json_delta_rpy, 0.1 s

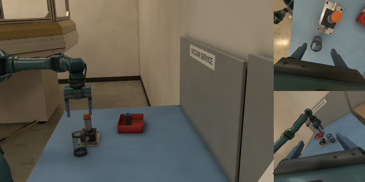R 399 -40 284, 56 83 -8, 74 -54 -40, 110. L 565 247 178, -1 -1 -100, 73 68 -1, 81. Base. Camera 1398 -575 596, -52 81 -27, 84 54 -3

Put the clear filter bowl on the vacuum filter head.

{"left": {"position": {"x": 4.1, "y": -8.2, "z": -6.0}, "rotation": {"roll": 0.5, "pitch": 0.1, "yaw": 1.7}}}
